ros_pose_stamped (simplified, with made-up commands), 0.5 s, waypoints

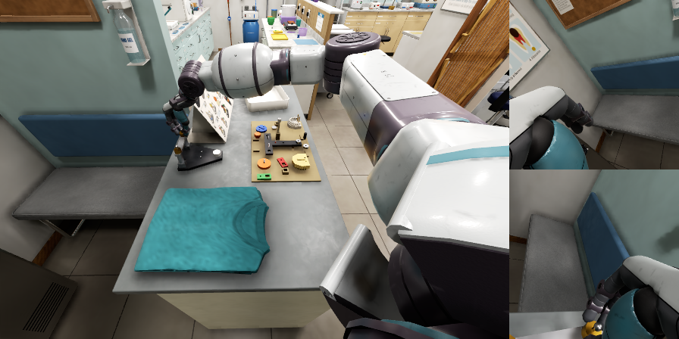R 848 -345 111, -1 0 -100, 98 19 -1, 16, tips 21 40 153, 34 75 155, 9 77 154. L 721 175 467, 0 0 -100, -100 0 0, 119, tips 22 14 152, 30 -130 154, 6 -130 154. Base. Head -47 45. Camera 169 -59 569, 48 -51 -71, -73 -68 0
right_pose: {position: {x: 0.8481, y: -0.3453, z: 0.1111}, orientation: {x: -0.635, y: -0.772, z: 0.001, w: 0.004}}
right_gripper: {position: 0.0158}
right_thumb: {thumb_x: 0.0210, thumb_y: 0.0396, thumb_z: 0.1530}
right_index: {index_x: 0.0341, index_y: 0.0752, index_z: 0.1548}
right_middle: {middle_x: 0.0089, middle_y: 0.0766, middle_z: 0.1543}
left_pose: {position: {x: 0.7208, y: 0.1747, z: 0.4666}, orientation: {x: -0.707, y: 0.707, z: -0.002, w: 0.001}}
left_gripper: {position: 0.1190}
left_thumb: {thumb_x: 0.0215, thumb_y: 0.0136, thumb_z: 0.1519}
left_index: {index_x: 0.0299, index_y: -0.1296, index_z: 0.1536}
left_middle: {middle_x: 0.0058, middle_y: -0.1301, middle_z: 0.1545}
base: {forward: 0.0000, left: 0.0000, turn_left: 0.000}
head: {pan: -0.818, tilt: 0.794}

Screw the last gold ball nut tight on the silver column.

right_pose: {position: {x: 0.8487, y: -0.3432, z: 0.1125}, orientation: {x: -0.883, y: -0.469, z: 0.003, w: -0.001}}
right_gripper: {position: 0.0009}
right_thumb: {thumb_x: 0.0238, thumb_y: 0.0568, thumb_z: 0.1478}
right_index: {index_x: 0.0320, index_y: 0.0657, index_z: 0.1518}
right_middle: {middle_x: 0.0085, middle_y: 0.0680, middle_z: 0.1512}
left_pose: {position: {x: 0.7207, y: 0.1746, z: 0.4667}, orientation: {x: -0.707, y: 0.707, z: -0.002, w: 0.002}}
